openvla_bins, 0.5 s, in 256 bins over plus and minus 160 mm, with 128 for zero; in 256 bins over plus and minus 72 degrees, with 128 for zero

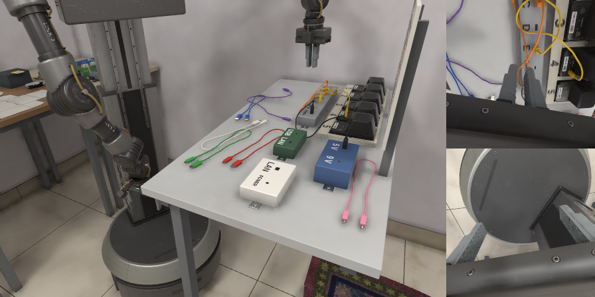R -303 210 1159, -1 76 65, -94 -22 25, 110. L 319 -305 1069, 10 88 47, 71 28 -65, 12. Base. Camera 1239, -4 -87 -48

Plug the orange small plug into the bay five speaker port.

128 128 128 128 128 128 255 148 164 154 125 84 109 28 128 128 128
